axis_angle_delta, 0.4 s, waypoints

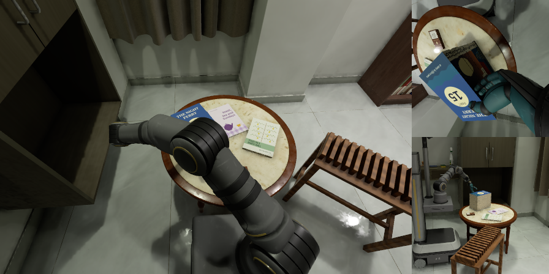R 473 237 660, 62 -78 -7, -4 6 -100, 23, tips 13 21 104, 20 57 105, 5 57 105. Base. Camera 14 156 1230, 60 -3 -80, -5 -100 0

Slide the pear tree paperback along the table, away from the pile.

position: -1.2 1.3 5.5; rotation: 0.57 0.56 -0.60 1.7; gripper: 7.1; thumb: 0.0 -2.5 0.0; index: 0.0 2.5 0.0; middle: 0.0 2.6 0.0
base: 0.0 0.0 0.0
